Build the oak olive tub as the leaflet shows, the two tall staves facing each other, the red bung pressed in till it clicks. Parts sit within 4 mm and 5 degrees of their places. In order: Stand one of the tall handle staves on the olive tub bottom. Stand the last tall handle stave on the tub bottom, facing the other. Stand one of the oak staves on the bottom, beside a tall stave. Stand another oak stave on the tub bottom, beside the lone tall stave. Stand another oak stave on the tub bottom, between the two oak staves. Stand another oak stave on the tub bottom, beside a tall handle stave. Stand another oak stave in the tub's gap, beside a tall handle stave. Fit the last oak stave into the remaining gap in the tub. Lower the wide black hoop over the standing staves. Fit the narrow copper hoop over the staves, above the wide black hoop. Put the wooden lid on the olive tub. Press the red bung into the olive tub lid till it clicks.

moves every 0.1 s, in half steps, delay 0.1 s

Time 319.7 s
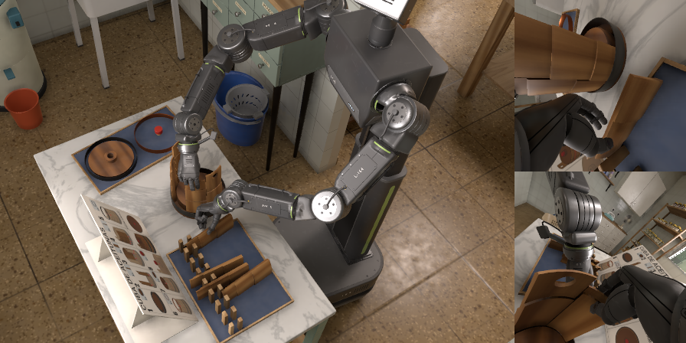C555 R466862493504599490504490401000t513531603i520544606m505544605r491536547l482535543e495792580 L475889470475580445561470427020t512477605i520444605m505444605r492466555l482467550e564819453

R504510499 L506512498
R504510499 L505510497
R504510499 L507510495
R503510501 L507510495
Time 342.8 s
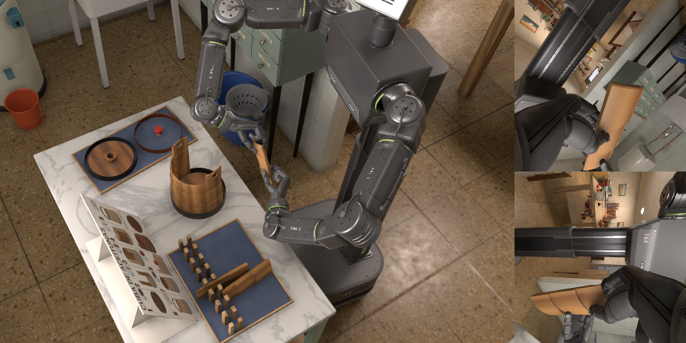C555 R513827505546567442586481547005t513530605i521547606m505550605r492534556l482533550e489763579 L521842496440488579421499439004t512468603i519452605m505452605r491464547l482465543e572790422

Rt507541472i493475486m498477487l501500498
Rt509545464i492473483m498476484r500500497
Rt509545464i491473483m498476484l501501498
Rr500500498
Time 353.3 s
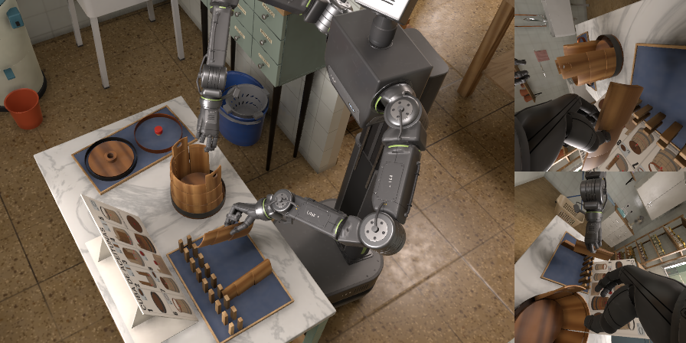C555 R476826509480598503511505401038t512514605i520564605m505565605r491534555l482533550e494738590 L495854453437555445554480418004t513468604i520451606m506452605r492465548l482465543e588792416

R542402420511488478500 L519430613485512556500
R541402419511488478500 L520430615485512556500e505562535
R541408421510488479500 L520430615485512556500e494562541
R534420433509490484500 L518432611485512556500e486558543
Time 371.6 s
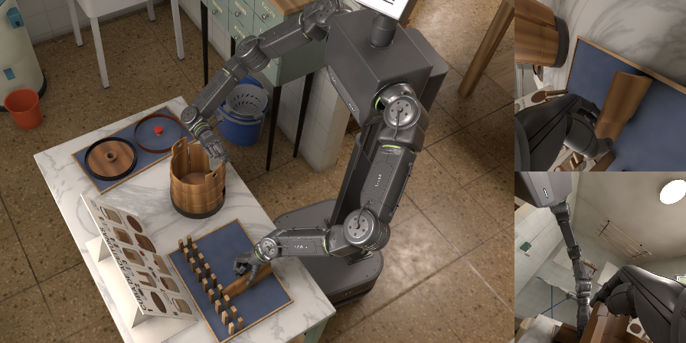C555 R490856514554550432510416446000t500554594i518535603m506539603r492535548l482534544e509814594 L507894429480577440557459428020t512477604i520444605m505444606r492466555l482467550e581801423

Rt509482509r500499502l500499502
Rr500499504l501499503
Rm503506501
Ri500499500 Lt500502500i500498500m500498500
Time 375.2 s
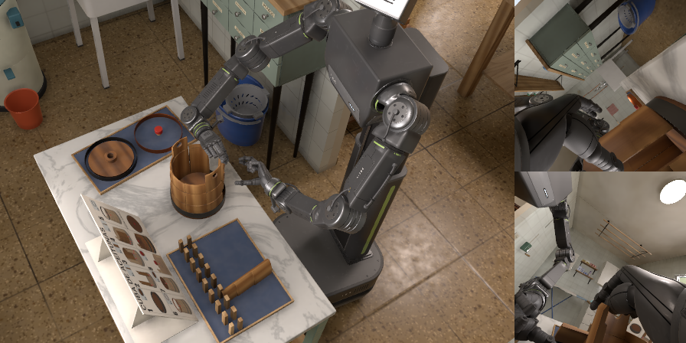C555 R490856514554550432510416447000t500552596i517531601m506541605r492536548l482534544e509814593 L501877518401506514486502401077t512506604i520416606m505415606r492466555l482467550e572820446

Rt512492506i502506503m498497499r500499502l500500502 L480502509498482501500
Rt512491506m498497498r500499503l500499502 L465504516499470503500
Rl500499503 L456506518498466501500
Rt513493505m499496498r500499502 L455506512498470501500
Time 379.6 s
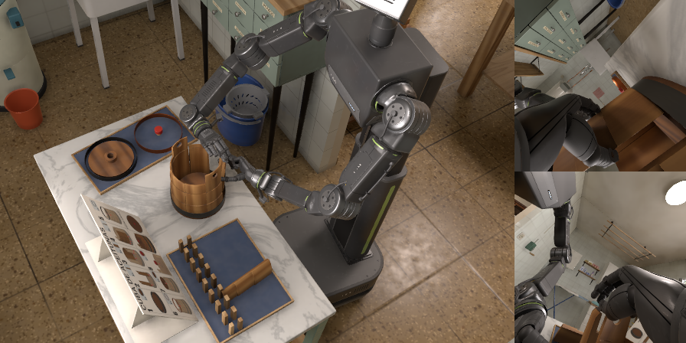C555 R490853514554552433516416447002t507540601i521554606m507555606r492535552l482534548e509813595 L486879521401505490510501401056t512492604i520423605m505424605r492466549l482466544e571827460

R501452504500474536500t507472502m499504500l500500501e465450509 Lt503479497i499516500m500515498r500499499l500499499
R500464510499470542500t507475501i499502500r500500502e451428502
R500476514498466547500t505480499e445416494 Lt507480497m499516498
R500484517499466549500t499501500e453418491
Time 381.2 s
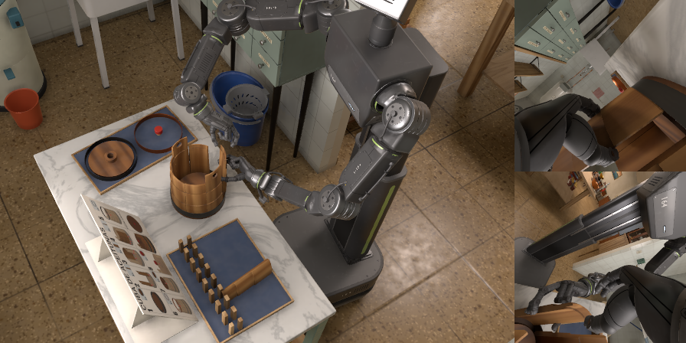C555 R487847525509591459600491501038t512513605i520565605m505565605r492534555l483533550e493781600 L486879520401505490510501401054t513492604i520424605m505426605r491464547l482465543e571827460

R505506507501486519500
hold
hold
hold
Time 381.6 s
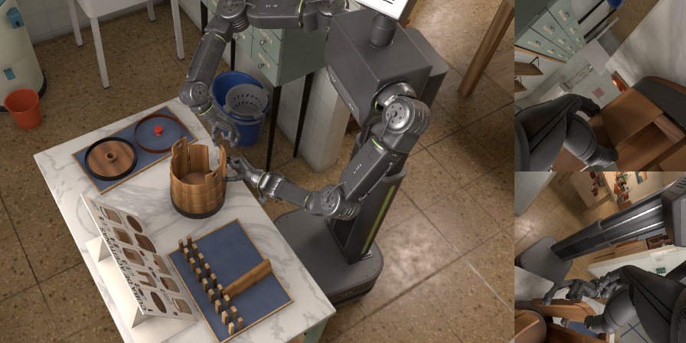C555 R487849526500591459599505512038t512513605i520565605m505565605r492534555l483533550e493779601 L486879520401505490510501401054t513492604i520424605m505426605r491464547l482465543e571827460

hold
hold
hold
R503500498
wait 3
R503506498497494499500t500504500i500495500m500496500
R504514495496488498500t500505500m500495500
R503528491495482496500i500494500m500495500
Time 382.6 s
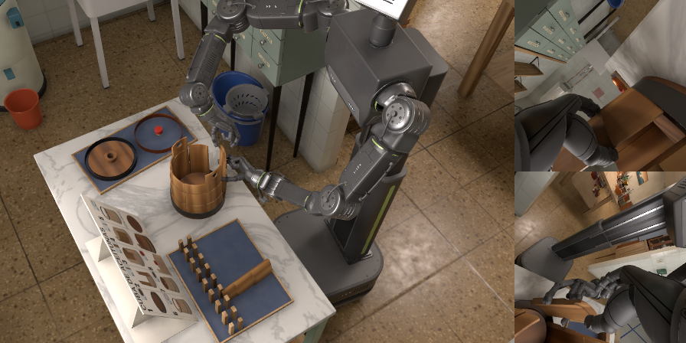C555 R487850526501591459599505513035t513515605i520562605m505563605r492534555l483533550e493780600 L486879520401505490510501401054t513492604i520424605m505426605r491464547l482465543e571827460

R503538486495480496500t500505500i500494500m500495500
R503544483496484498500t500504500i500494500m500495500
R505542482t500504500i500494500m500495500
R504532485t500505500i500494500m500495500e501512473
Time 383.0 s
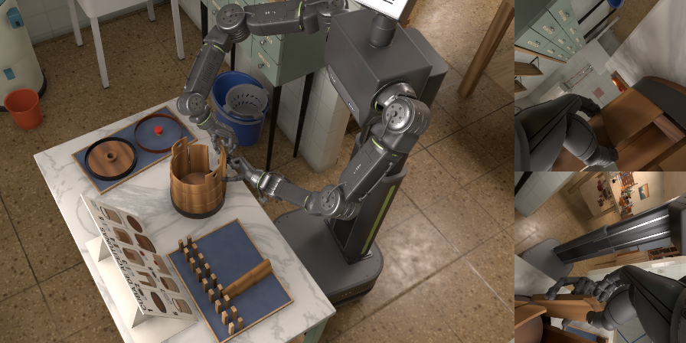C555 R488857523508590457597503524022t513520605i520555606m505556605r492534555l483533550e493785595 L486879520401506490510501401054t513492604i520424605m505426605r491464547l482465543e571827460

R505522489t500505500i500494500m500495500e500508478
Rt500505500i500494500m500495500
Rt500505500i500494500m500495500
Rt500505500i500494500m500495500
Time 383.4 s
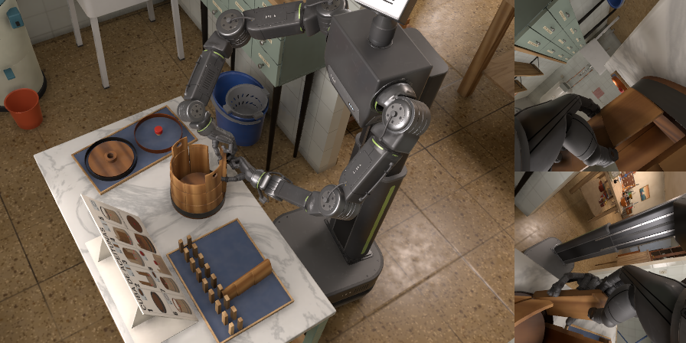C555 R488861522508590457597503524011t513526605i520548606m505551605r492534555l483533550e493787591 L486879520401506490510501401054t513492604i520424605m505426605r491464547l482465543e571827460

Rt500505500i500494500m500495500
Ri499498499m500495500
Ri499496499m500498500
Rt501516494i497491496m500494496r500500499l500500499
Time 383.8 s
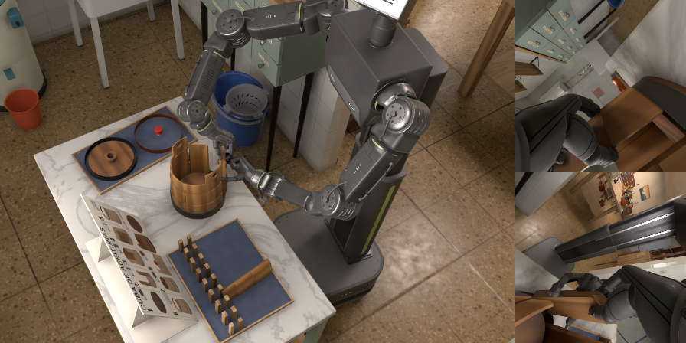C555 R488860522508590457597503524004t513528605i520544606m505545606r492534555l483533550e493787591 L486879520401506490510501401054t513492604i520424605m505426605r491464547l482465543e571827460

Rt504530485i496485493m499489492r500500497l500500498
Rt506538478i494480490m498485490
Rt505536479l501500498
Ri494478489m498484490r500500498l501500498
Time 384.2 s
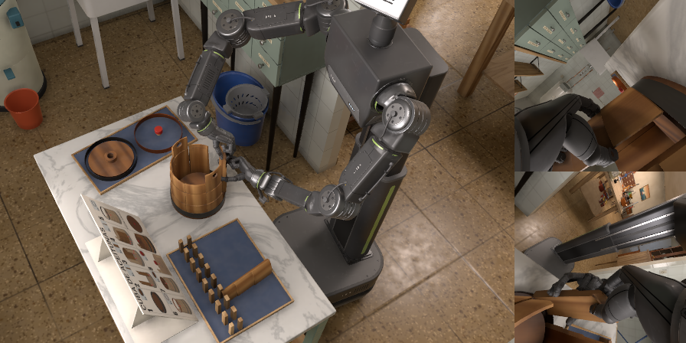C555 R488861522508590457597503524001t513531604i521544606m506545604r492534553l482533548e493787591 L486879520401506490510501401054t512492604i520424605m505426605r491464547l482465543e571827460

Rr500500498
Rr500500498l500500498 L503498501
Lt500482498i499509500m501509499
Rm499484491r500500498l500500498 Lt500494500i500503500m500503500
L506498501t500501500i500499500m500499500
Lt500501500i500499500
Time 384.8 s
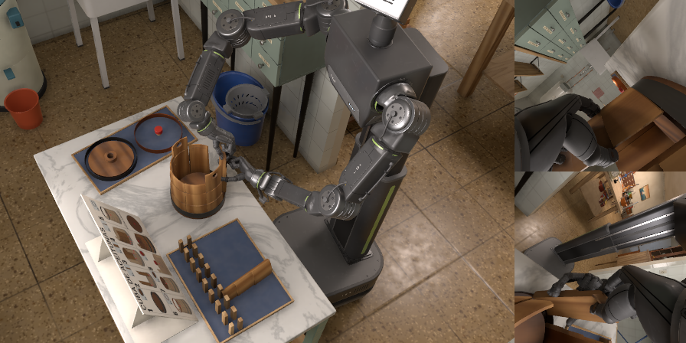C555 R488861522508590457597503524001t512531604i520544606m505544605r492534550l483533545e493787591 L486879520401505490510501401056t512493604i520424605m505425605r491464547l482465543e571827460

Rr499501498l500501499 Lt500501500i500498500m500498500
Lt500501500i500498500m500498500
L504498499t500506500i500494500m500494500r500501501l500501501
L514498503t500513500i500491500m500489500r500501504l500500502
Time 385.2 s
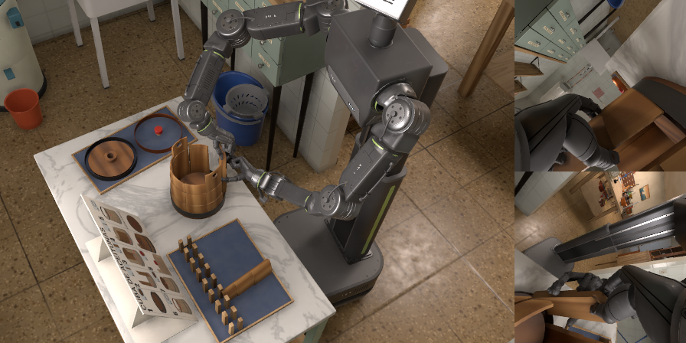C555 R488861522508590457597503524001t512531604i520544606m506544605r491534548l482534544e493787591 L486879520401505490510501401061t512496604i520421605m505423605r491464547l482465543e571827460

Rr500501499l500501499 L523500506t500513500i500493500m500491500r500501503l500502504
L541500511t500506500i500499500m500496500r500501506l500501502
R504498499 L552500513m500501499r500501504l501501504
L554500512t500498501m500502500r500501504l501501503
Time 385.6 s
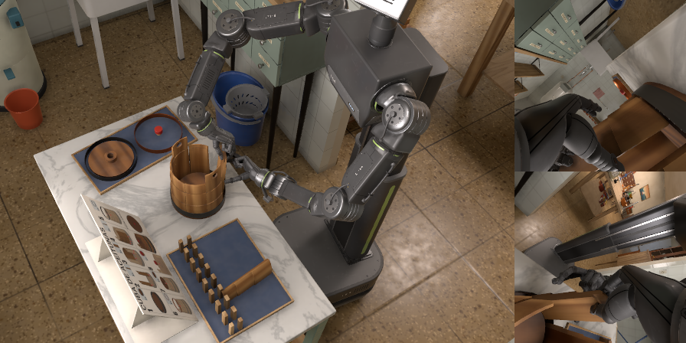C555 R488861522508590457597503524001t512531604i520544606m506545605r492535547l482535543e493787591 L491879522401506490510501401080t512508604i520414605m505414605r492466552l481467546e574828459

L543500510r500500502l501501503
L526498506
Ll500500501
hold
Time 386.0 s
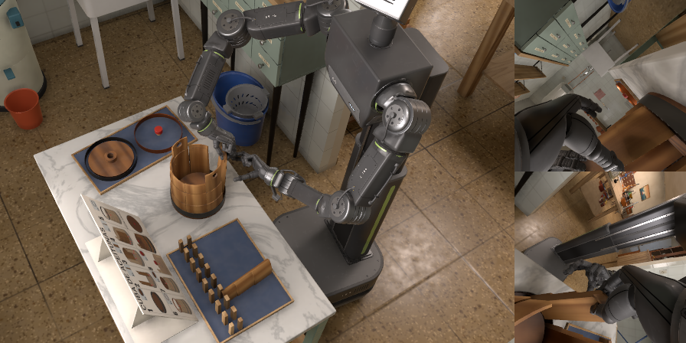C555 R488861522508590457597503524001t512531604i520544606m506545605r492535547l482535543e493787591 L497879523401506490510501401078t513506605i520415605m505415605r492466555l482468549e579830457

hold
R501494502 L504500488501496497500t500498500i500504500m500502500
R501490502 L506500469499490491500t500492500i500509500m500508500
R502484499500502500500 L507500439495478482500t500489500i500513500m500511500
R502480496500504500500 L508500409494466473500t500490500i500512500m500512500
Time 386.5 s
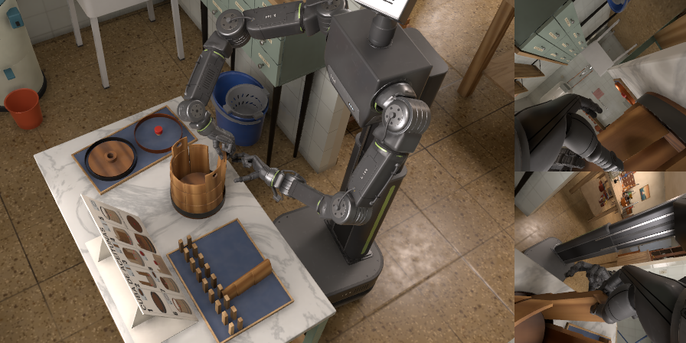C555 R488860522508590457597503524001t512531604i520544606m506545605r492535547l482535543e493786591 L497879521401508487513501401071t513503605i520420605m505418605r492466555l482467550e580830456

R503482493502510499500 L510500387491458465500t500490500i500513500m500512500e562496456
R503488491502514499500 L511500374492456460500t500490500i500512500m500512500e545484450
R504494488502516499500 L511500367492456457500t500490500i500512500m500512500e523470441
R503498486501516497500 L510500365494458453500t500491500i500505500m500511500e502458436
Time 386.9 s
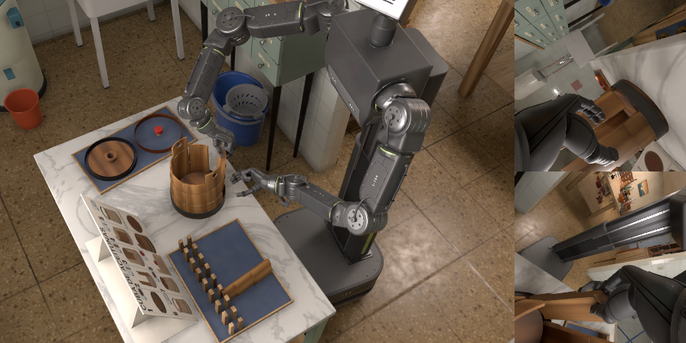C555 R488857521506590457598503519001t512531604i520544606m506545605r492535547l482535543e493785592 L499880502410525464534491407043t513490605i520435605m505433606r492466555l482467550e590829448

R501498487501518497500t507535479i494480489m498484489r500501500 L509502363496460452500t500490500i500505500m500506500e487448431
R501498487502518499500 L509502363501462451500t500496499i499503500m500503499e480440431
R502498489502516499500 L509502361502466450500t502479494i498513497m500511496r500500499l500500499
R503498491502514499500 L508500359505468451500t500498500i500501500m500501500r500500501l500500501
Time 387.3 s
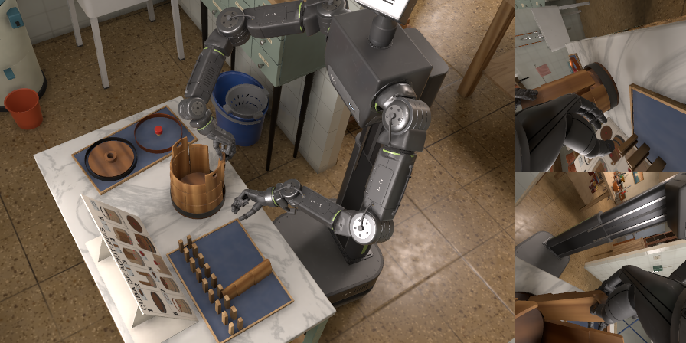C555 R488857518503590457600501509001t512531604i520544606m506545605r492536547l482535543e493786592 L501881477432547444551477417024t513480605i520443605m505443605r492466555l482467550e590820436

R504498492500512500500 L508500359509472453500t501485496i499506498m500507498r500500499l500500499
R504498495500508500500 L508500359513474455500t499507502i501494501m500495502r500500501l500500501
L508500366515478458500
L509500378515482465500t499509502
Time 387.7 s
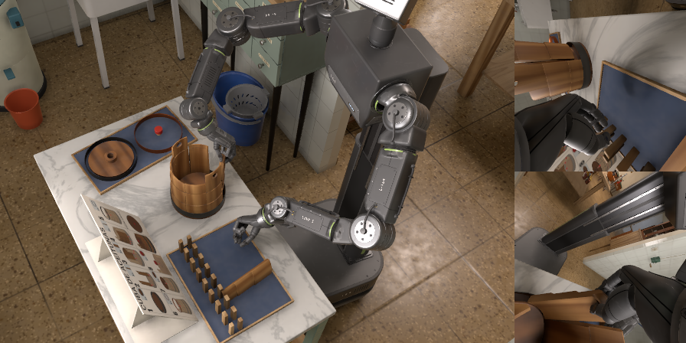C555 R488857517500591458600501501001t512531604i520544606m506545605r492536547l482535543e493786593 L503882452459566437556464426007t513468602i519449604m505449604r492466555l482467549e587807425

L506500406514486474500
R501498502 L505498436510490483500
L503498469
hold
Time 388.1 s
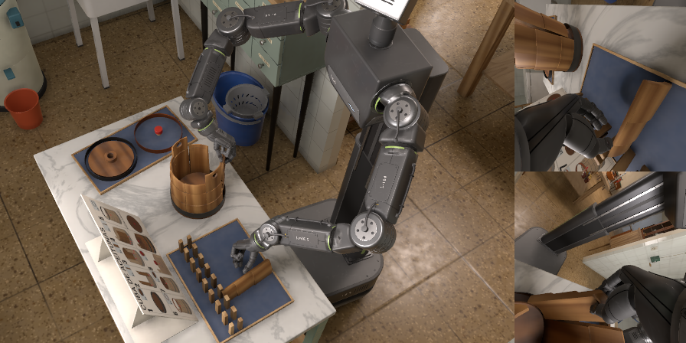C555 R488857516500591458600501501001t512531604i520544606m506545605r492536547l482535543e493786593 L504883432478577441556460428020t512477604i520444605m505444605r492466556l482467550e584797420

hold
hold
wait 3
R501498504 L502500503
hold
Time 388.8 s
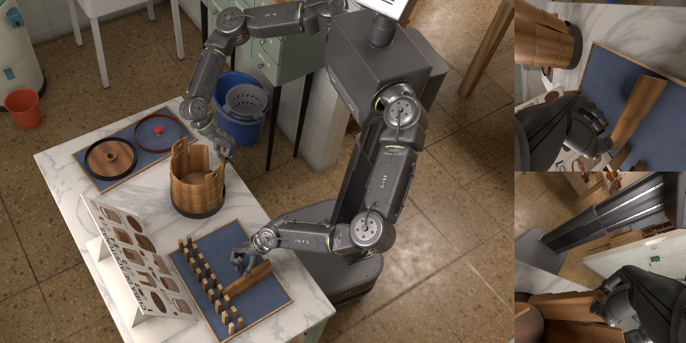C555 R488857516500591458600501501001t512531604i520544606m506545605r492536547l482535543e493786593 L504883432479578441557460428020t512477604i520444605m505444605r492466556l482467550e584797420

hold
L502498503
R503498501
hold
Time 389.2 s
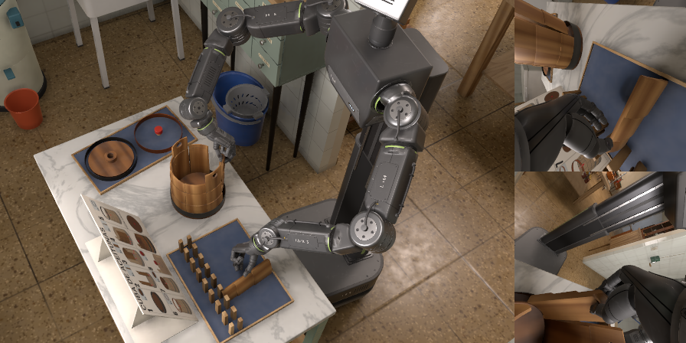C555 R488857517500591458600501501001t512531604i520544606m506545605r492536547l482535543e493786593 L504883432479578441557460428020t512477604i520444605m505444605r492466556l482467550e584798420

R502500499499502498500 L503500501
R501502497499502496500 L503504501
R498504494501502494500 L503508501
R497504492500502493500 L503510501499500498500
R495506493500504493500 L503512501
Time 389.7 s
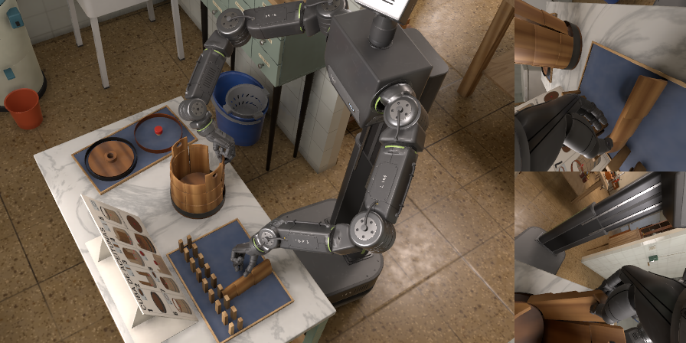C555 R487858516501591458600498500001t512531604i520544606m506545605r492536547l482535543e493787592 L504884432479578441557460428020t512477604i520444605m505444605r492466556l482467550e584798420

R498506494500504493500 L504512502
R499506496 L504512502500498500500e489502505
R501506497 L504510502
R500508500 L503510501
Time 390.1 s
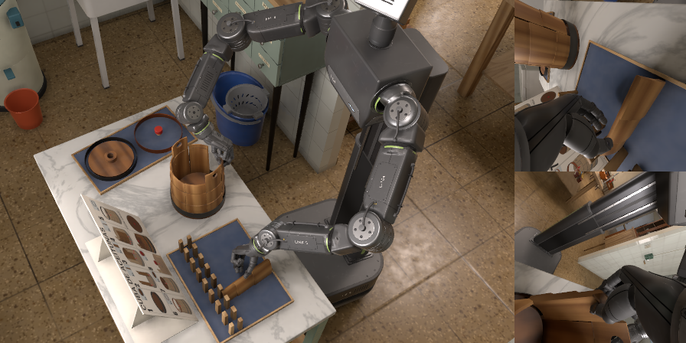C555 R487859514505591458600494498001t512531604i520544606m506545605r492536547l482535543e494789589 L505886432480578440556460428020t512477604i520444605m505444605r492466556l482467550e583799421

R501510502 L503512501
R501512502 L504512499
R503512501 L506512498
R504510502 L506510498
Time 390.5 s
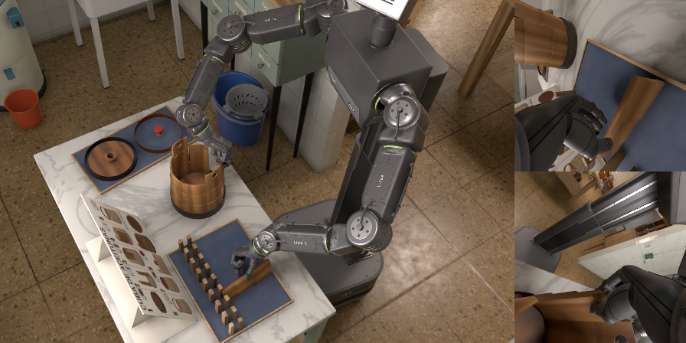C555 R486861514505591458600494498001t512531604i520544606m506545605r492536547l482535543e494790588 L505889432480578440557460428020t512477604i520444605m505444605r492466556l482467550e582800422

R502510503 L506510498
R502510503 L506510498
R503510501 L505510497
R503510501 L505510497
